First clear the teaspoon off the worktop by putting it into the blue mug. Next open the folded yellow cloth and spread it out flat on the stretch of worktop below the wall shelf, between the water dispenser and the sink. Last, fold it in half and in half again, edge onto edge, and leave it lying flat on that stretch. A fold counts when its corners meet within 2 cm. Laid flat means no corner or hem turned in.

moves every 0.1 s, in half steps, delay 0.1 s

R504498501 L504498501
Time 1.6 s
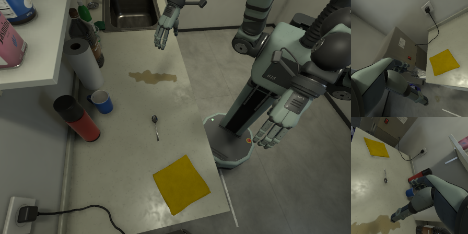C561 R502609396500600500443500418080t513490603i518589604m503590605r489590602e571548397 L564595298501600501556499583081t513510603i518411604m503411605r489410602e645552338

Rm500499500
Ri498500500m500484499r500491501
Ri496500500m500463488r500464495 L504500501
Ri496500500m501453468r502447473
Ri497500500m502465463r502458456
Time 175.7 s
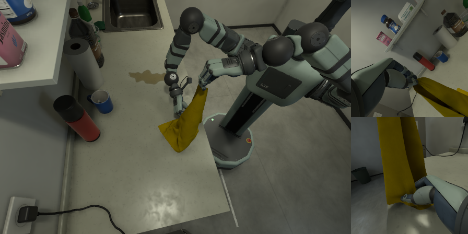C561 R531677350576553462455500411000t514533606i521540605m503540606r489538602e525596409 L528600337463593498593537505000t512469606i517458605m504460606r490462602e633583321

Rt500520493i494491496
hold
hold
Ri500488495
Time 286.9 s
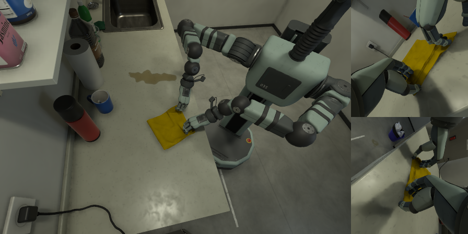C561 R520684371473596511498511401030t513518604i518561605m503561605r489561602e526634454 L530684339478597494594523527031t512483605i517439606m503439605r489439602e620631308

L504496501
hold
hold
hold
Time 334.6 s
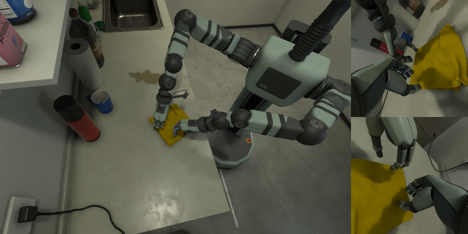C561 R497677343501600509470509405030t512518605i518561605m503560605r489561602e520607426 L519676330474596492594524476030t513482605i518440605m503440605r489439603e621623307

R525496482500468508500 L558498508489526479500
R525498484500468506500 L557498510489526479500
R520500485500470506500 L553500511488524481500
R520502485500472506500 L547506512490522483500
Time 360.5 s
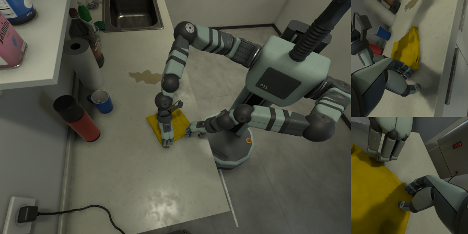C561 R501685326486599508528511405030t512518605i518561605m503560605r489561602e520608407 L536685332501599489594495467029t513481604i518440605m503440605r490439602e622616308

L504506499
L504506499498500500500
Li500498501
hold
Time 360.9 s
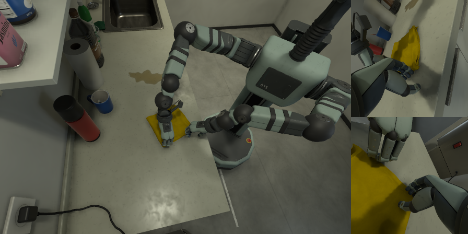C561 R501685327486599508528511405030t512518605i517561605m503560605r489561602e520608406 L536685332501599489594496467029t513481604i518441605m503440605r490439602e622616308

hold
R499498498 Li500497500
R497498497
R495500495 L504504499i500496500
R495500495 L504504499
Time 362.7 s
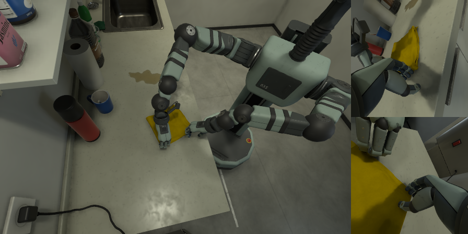C561 R498684325486599508528511405030t512518605i518560605m503560605r489561602e520609404 L536685332501599489594496468029t513482604i518440605m503440605r490439602e622616308

hold
hold
R502494500 L504500499
R504488501 L504496499
R509484504502502500500 L504494499
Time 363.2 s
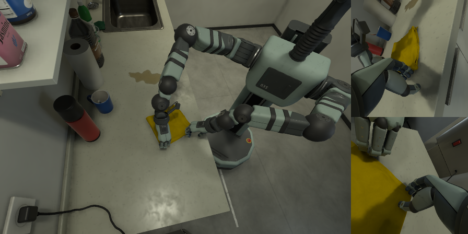C561 R498684324486599508528511405030t512518605i518560605m503560605r489561602e520609403 L536685332501599489594495467030t513482604i518439606m503440605r490439602e622616308

R518484511 L506492501499500498500
R529490518 L510494502i500501500
R534496519 L510498502i500503500
R527504515 L508500500i500503499
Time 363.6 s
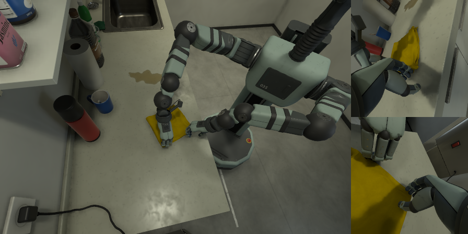C561 R500682325486599509527512405030t512518605i518560605m503560605r489561602e520607406 L537684332502599488594494467031t513482604i518436606m503440605r490439602e622615308

R516510508
R507512504
R504510501 L502500500
R502504500
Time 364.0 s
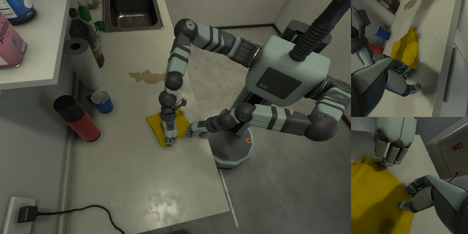C561 R505684328486599509527512405030t512518605i518560605m503560605r489561602e520607409 L538684332502599488594494468030t513482604i518439605m503440605r490439602e623615308

hold
hold
L502494500
L502492500
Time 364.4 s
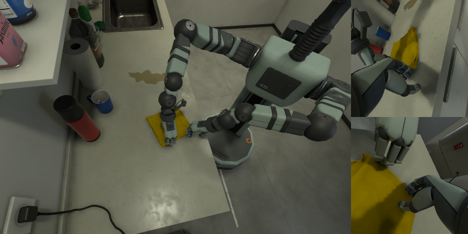C561 R505684328486599509527512405030t512518605i518560605m503560605r489561602e520607408 L538684332502599488594494468030t513482604i518439605m503440605r490439602e623615308

L500494500
L500500500
L502504500
L502508500
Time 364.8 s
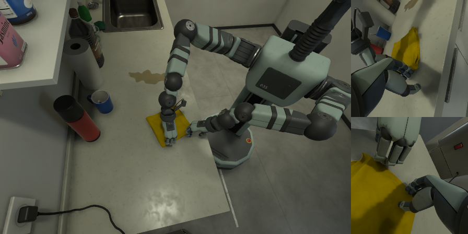C561 R505684328486599509527512405030t512518605i518560605m503560605r489561602e520607408 L537684332502599488594494468030t513482604i518439605m503440605r490439602e623614308

L502510500
L504508501
hold
L504504499
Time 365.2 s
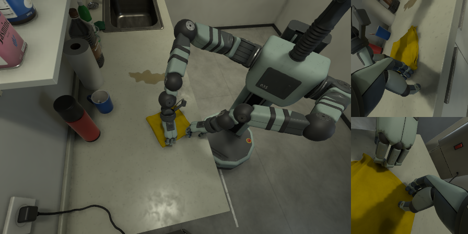C561 R505684328486599509527512405030t512518605i518560605m503560605r489561602e520607408 L537685332502599488594494468029t513482604i518440605m503440605r490439602e622615308

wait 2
R502500499 Li500499501
R500502498
R499500498
R495500497
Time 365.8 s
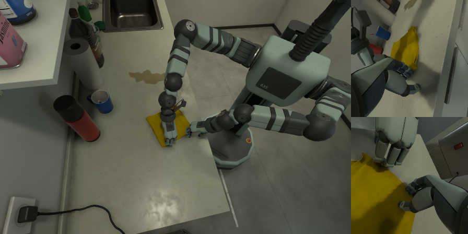C561 R505685328486599509527512405030t512518605i518560605m503560605r489561602e520608408 L537685332502599488594495467029t513482604i518440605m503440605r490439602e622616308

R493500496i499501501
R491500494
R493500494
R493500494
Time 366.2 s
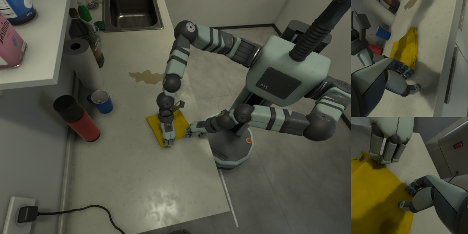C561 R503685327486599509527512405030t512518605i517560605m503560605r489561602e520608407 L537685332502599488594495467029t513482604i518440605m503440605r490439602e622616308

R493500496i500501500
R495500497 Li500498500
hold
hold
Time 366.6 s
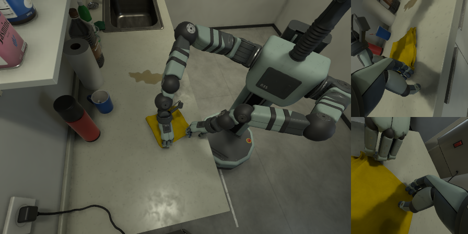C561 R501685326486599509527512405030t512518605i517560605m503560605r489561602e520608405 L537685332502599488594495467029t513482604i518440605m503440605r490439602e622616308

hold
Ri500502500
R501492502t500498500i500505500m500503500r500502500
R503476505t500494500i500509500m500506500r500506500
R503470513500510498500t500491500i500511500m500509500r500509500
R504476524499524498500i500507500m500508500
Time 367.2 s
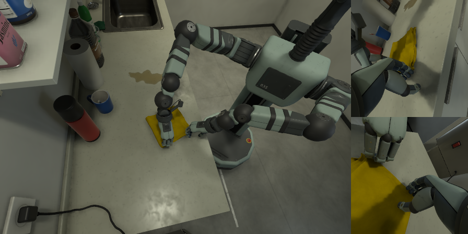C561 R501682326487599509527512404038t512514605i517566605m503565605r489565602e520607406 L537685332502599488594495467029t513482604i518440605m503440605r490439602e622616308

R506484533497532497500i500502500
R505490538495534497500e494514550 Li500498501
R505492538497536497500
R507492539497536497500 Li500497501
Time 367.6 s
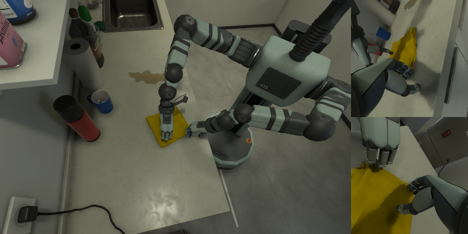C561 R502679334491599509504509400049t512509605i517571605m503571605r489570602e520607415 L537685332502599488594495467029t513482604i517440605m503440605r490439602e622616308

R507492539496536499500
R506492541497536497500
R506492541495536497500
R505494538495536497500
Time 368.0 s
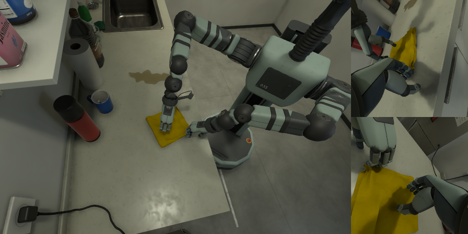C561 R503678342496600508477506403049t512509605i517571605m503571605r489570602e520609426 L537685332502599488594495467029t513482604i517440606m503440605r490439602e622616308

R505496538497534497500
R506498541497532497500
R506502543497530497500 Li501497500
R507508547497528497500
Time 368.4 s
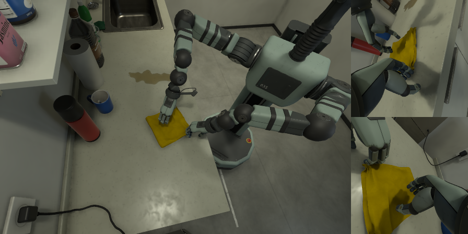C561 R504677350500600505454504411049t512509605i517571605m503571605r489570602e520613434 L537685332502599488594495467029t513482604i517440606m503440605r490439602e622616308

R506514549499526498500
R507516547498522500500
R506510534498516500500
R504504516 Li500497501
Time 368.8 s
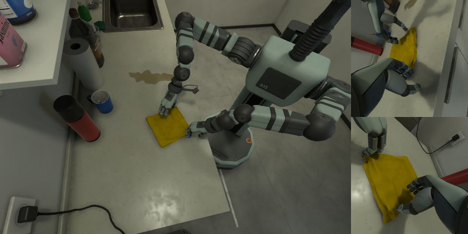C561 R506681360502600502439503421049t512509605i517571605m503571605r489570602e522620443 L537685332502599488594495468029t513482604i518440605m503440605r490439602e622616308

hold
hold
hold
R507502496501488502500
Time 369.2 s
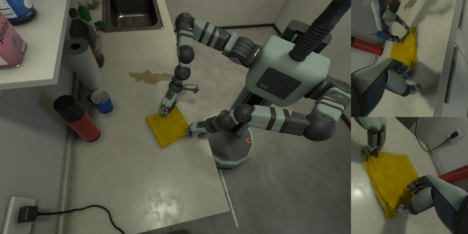C561 R506681361502600502437503422049t512509605i517571605m503571605r489570602e522622444 L537685332502599488594495468029t513482604i518439605m503440605r490439602e622616308

R514504493500478506500
R516508494500476506500
R513510497501480504500
R510510502
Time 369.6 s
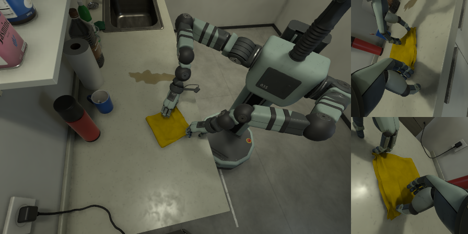C561 R508682360498600503449502414049t512509605i517571605m503571605r489570602e522623445 L537685332502599488594495468029t513482604i518440605m503440605r490439602e622616308

R507508506
R506506508 Li500496500
R506504508
R506504508
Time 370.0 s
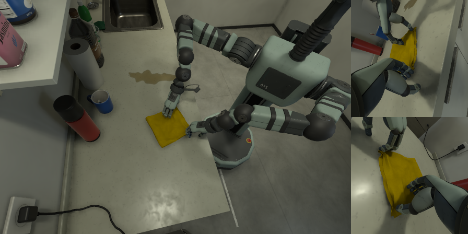C561 R509684361498600503451502413049t512509605i517571605m503571605r489570602e522625447 L537685332502599488594495467030t513482604i518439605m503440605r490439602e622616308

R505502505
R503500503500500502500 L504504501
hold
Li500497501
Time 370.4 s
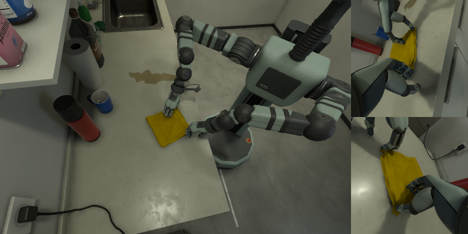C561 R509685362497600503451501413049t512509605i517571605m503571605r489570602e523627448 L537685332502599488594495468030t513482604i518439605m503440605r490439602e622616308

Rt500499500
R502500500
R502502500500500498500
R502504499503498497500
R502504499
R502504500500500500500
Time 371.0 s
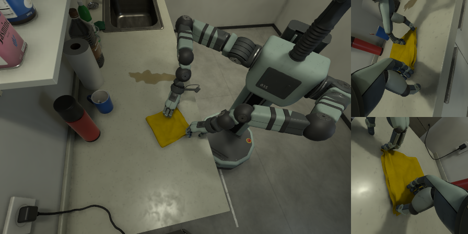C561 R509685362498600504452502412050t512508605i517571605m503571605r489570602e523626447 L537685332502599488594495468030t513482604i517439605m503440605r490439602e622616308

Rt501500499
Rt501498499i500502500m501502500r500502500
Ri500503500
R503502503
R505502505t500496500i500505500m500504500r500503500
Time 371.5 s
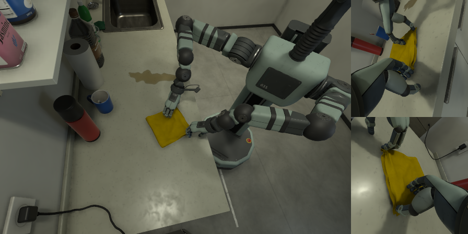C561 R509686362498600503452502412051t513507604i517571605m504572605r489572602e523627447 L537685332502599488594495468030t513482604i517439605m503440605r490439602e622616308

Rt500498500i500503500m500502500r500501500
R503502505t500495500i501505500m500505500r500504500
R505502505t500499501i501503500m500503501r500501500
R505502505t500496500i500506499m500506500r500504500
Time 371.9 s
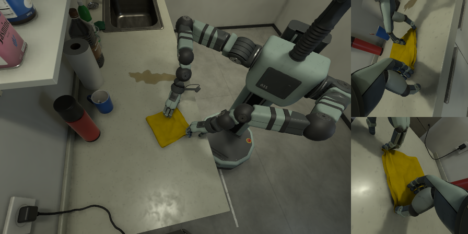C561 R510686362498600503452502412058t513504604i518575605m504575605r489574602e523628448 L537685332502599488594495468030t513482604i517439605m503440605r490439602e622616308

Rt500498500i500506499m500505500
R503502503
hold
Ri500501500
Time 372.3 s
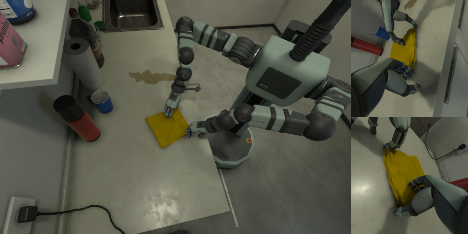C561 R510686363498600503452502412067t513501604i518581605m503580605r489578602e523629449 L537685332502599488594495468030t513482604i517439605m503440605r490439602e622616308

Ri500499501 Li501498501
R502500500m500500501
R502494500i500498501
R502486500
R500478500i500498500m500499500
R499470498m500498500 Li500497500
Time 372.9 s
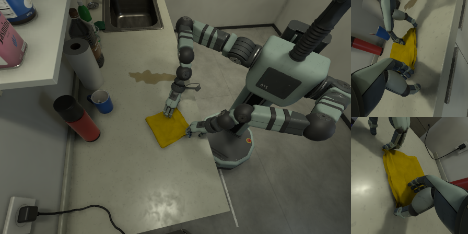C561 R510685363498600504452502412066t513501604i518580606m503580606r489578602e523628449 L537685332502599488594495468029t513482604i518440606m503440605r490439602e622616308

R493466496
R489468495 Li500496500
R487474495
R489482495
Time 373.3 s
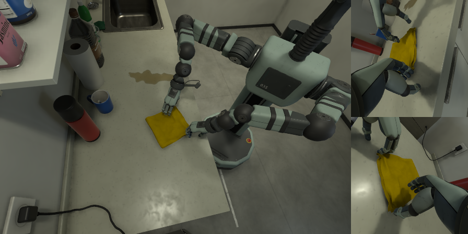C561 R508678362498600504452502412065t513501604i518578606m503578606r489578602e523625448 L537685332502599488594495468029t513482604i518439605m503440605r490439602e622616308

R493490496
hold
hold
hold
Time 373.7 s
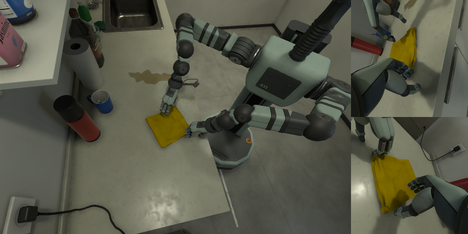C561 R506676362498600504452502412065t513501604i518578606m503578606r489578602e523623447 L537685332502599488594495468030t513482604i518439605m503440605r490439602e622616308

L504496501
L504488501
L504476501i500499501
L504468499i500502500
L501466496
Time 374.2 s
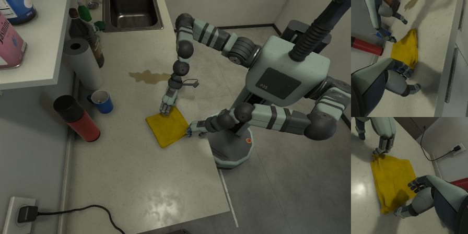C561 R506676361499600504452503412065t513501604i518578606m503578606r489578602e523623447 L537683332502599488594494467031t513482604i518436606m503440605r490439602e623614308

L498468493
L495474495i500501500
L495480497
hold
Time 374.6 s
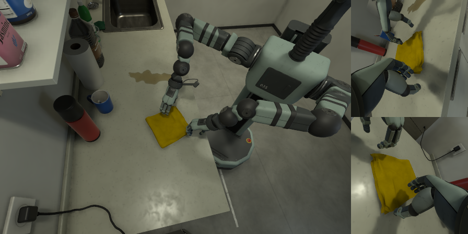C561 R506676361498600504452502412065t513501604i518578606m503578606r489578602e523623447 L536677330502599488594494468030t513482604i518439606m503440605r490439602e623610309

L502496499
hold
R504498501
hold
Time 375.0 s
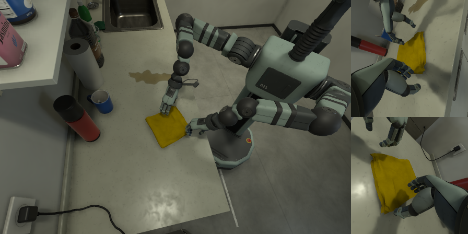C561 R506676362498600504452502412065t513501604i518578606m503578606r489578602e523623447 L536675330502599488594494468030t513482604i518439606m503440605r490439602e623610310

hold
R489476512500504500500r500501500 L524476494t500504501i500497500m500496500r500496500
R474452522498508500500 L549450488t500507501i500493500m500493500r500493500e538474471
R466434529496512499500 L568432482t500510500i500490500m500490500r500490500
R463428532498514501500 L577424482t500511500i500489500m500489500r500489500
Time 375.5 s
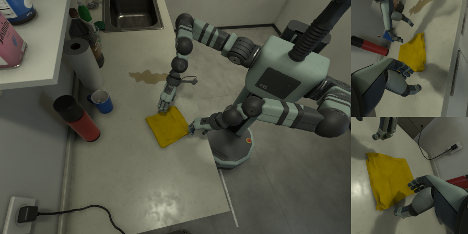C561 R503672364499600503449502414065t513501604i518578606m503578606r489579602e523624448 L540671329502599488594494468036t513485605i518436606m503436605r490435602e627607306

R459424533498514501500 L577420480t500510500i500491500m500491500r500491500
R459428533498514500500 L575424480
R462438529498512500500 L565434481
R470450521498510500500e506468500 L551448486e544482488
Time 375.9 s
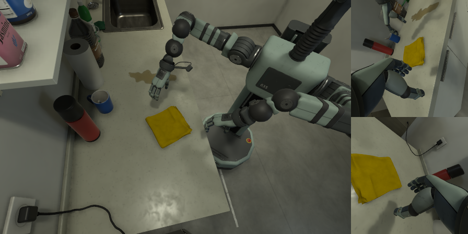C561 R494657371500600501441500419065t513501604i518578606m503578606r489579602e524622449 L556654324502599488594494468059t513497605i518424606m503425605r490424602e643597300

R483472510e506472500 L531470493
R495488503e502486499
Re499496496
hold
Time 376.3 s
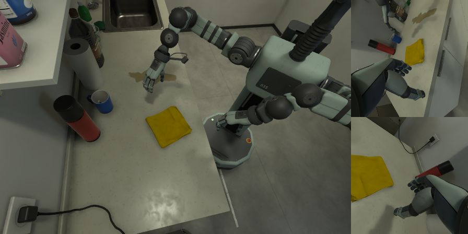C561 R490650373500600500437500422065t513501604i518578606m503578606r489579602e525617449 L563647322502599488594494468061t513498605i518424606m503424605r490423602e649594298

R504498501
hold
hold
hold
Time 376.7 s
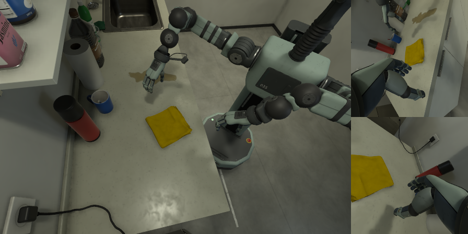C561 R490650373500600500437500422065t513501604i518578606m503578606r489579602e525618449 L562648322503599488594494468061t513498605i518424606m503424605r490423602e649594298

hold
hold
hold
hold
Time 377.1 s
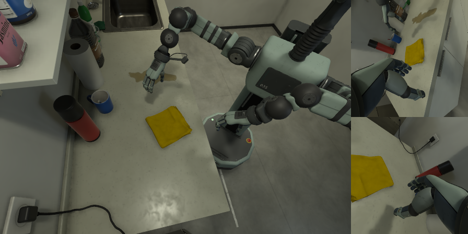C561 R490650373500600500437500422065t513501604i518578606m503578606r489579602e525618449 L562648322503599488594494468061t513498605i518424606m503424605r490423602e649594298

hold
hold
hold
hold
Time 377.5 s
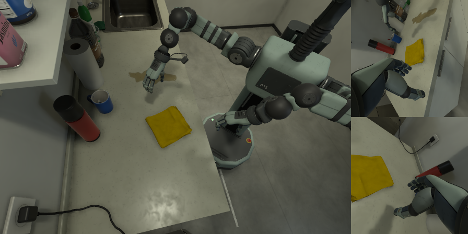C561 R490650373500600500437500422065t513501604i518578606m503578606r489579602e525618449 L562648322502599488594494468061t513498605i518424606m503424605r490423602e649594298

done
